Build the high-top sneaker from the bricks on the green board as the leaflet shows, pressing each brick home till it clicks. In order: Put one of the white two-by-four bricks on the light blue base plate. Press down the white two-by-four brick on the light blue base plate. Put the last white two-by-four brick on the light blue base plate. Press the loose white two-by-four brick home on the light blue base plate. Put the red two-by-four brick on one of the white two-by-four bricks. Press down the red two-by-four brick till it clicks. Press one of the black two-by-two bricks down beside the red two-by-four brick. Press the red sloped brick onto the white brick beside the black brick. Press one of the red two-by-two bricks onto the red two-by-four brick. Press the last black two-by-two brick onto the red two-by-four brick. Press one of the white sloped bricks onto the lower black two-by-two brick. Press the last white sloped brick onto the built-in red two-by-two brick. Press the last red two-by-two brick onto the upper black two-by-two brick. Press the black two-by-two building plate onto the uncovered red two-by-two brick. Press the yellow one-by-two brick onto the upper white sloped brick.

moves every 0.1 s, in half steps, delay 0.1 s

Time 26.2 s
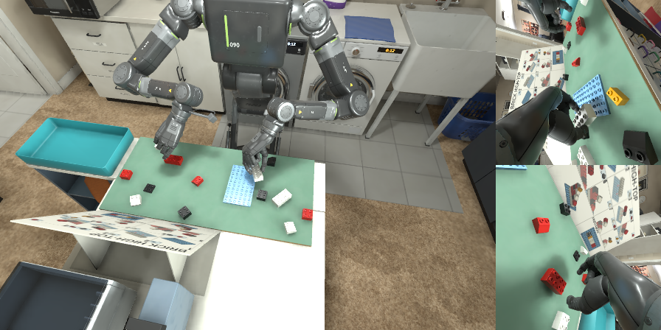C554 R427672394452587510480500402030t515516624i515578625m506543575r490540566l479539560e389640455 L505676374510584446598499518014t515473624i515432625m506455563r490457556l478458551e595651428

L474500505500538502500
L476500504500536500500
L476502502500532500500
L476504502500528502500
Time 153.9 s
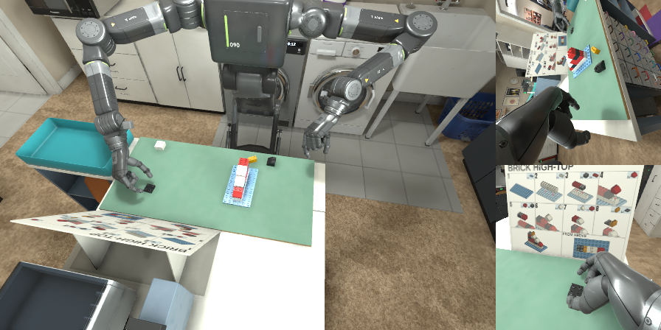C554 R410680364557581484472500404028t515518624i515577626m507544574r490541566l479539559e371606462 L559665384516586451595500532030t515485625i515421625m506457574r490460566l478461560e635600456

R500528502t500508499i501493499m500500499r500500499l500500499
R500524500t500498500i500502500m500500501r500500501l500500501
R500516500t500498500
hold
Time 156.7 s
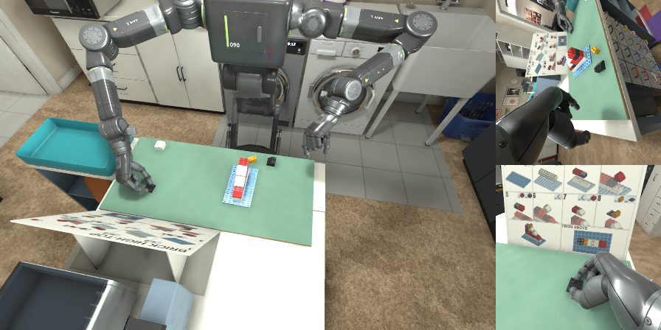C554 R410684364556581484472500404006t516532623i516562625m507544567r490541559l478541554e372606460 L559665384516586451595500532030t515485625i515421625m506457574r490460566l478461560e635600456

R542458509500498500500t500503499i500496499e501462492
R555460510r500501499e497490505
R567462512500498500500e496516511
R580462514t500504499
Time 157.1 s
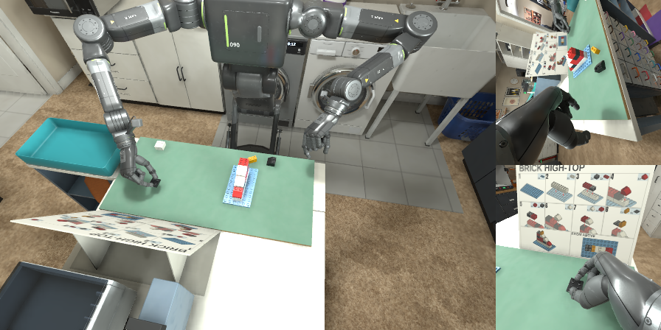C554 R420676365556581484473500404006t516532623i515562625m507544564r490542558l478541552e372603461 L559665384516586451595500532030t515485625i515421625m506457574r490460566l478461560e635600456

R592458516500498498500t500503499
R601464518500496498500t500505499i501495498m500501499r499501499l500500499
R607468517t500506499i501493498
R607472517500496500500t500508498i501492497e520512464
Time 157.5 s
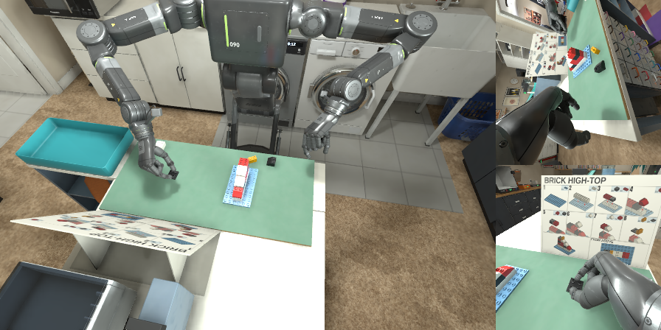C554 R440668369557581485475500403007t515532623i516562625m507545564r490543557l478541552e373607459 L559665384516586451595500532030t515485625i515421625m506457574r490460566l478461560e635600456

R605476517500496500500t501510497i502491497r500500499
R605478517500496500500t501508498i502492498
R605480519t500503499i500497499
R605480517500496500500i500497499e544514443
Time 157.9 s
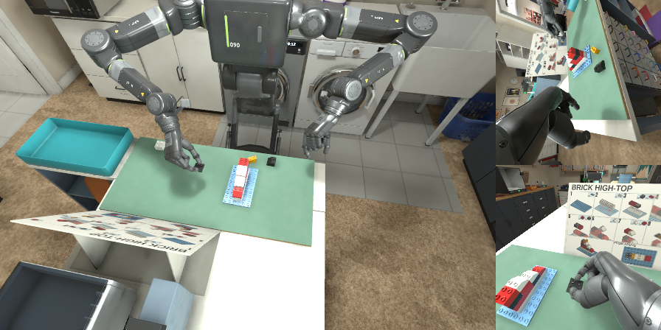C554 R462663372557581487477500403007t515532624i516562625m507545563r490543556l478541551e380611449 L559665384516586451595500532030t515485625i515421625m506457574r490460566l478461560e635600456

R603484518r500500501e550510440
R597488517500496500500m500500501l501500501e553512444
R582492515e552514452
R570496514e546514461
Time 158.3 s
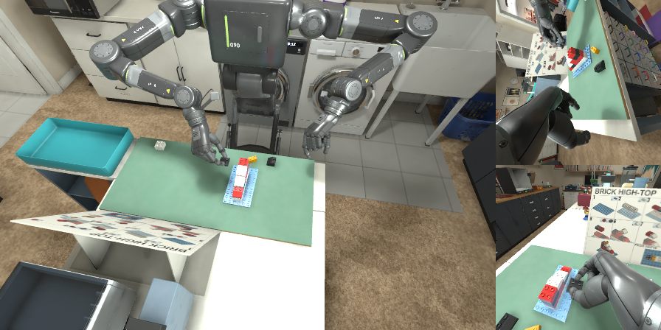C554 R483660376557581488479500402007t515532624i516562625m507545564r490543557l478541552e390613437 L559665384516586451595500532030t515485625i515421625m506457574r490460566l478461560e635600456

R550500509e535510471
R534504508
R517504505
R509502502
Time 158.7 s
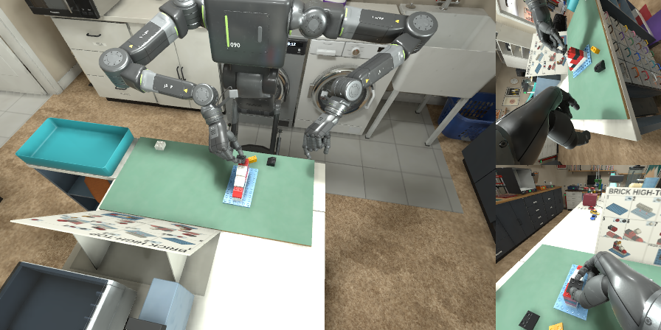C554 R494661377557581488480500402007t515532624i516562625m507545564r490543557l478541552e396615433 L559665384516586451595500532030t515485625i515421625m506457574r490460566l478461560e635601456

hold
R498500502
hold
hold
hold
